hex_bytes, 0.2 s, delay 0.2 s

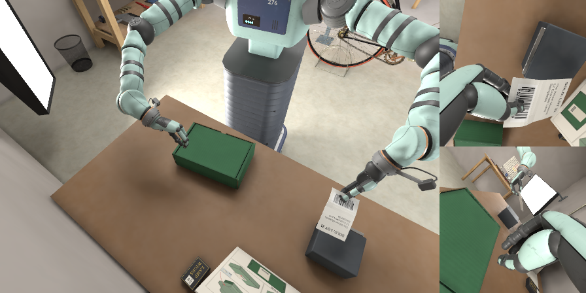R -149 618 434, 33 91 -26, 83 -41 -38, 8, tips 12 28 105, 18 48 106, 4 49 106. L 298 585 222, -81 32 -49, -19 -93 -30, 0, tips 13 -38 104, 18 -45 105, 2 -44 105. Base. Camera 761, -4 83 56, 100 5 0

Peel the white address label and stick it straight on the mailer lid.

8017D97E084B7F6811FFF80180F80D8008008008007F38045CC7DC8E48268217D4FFF800800800800800800800800800800800800
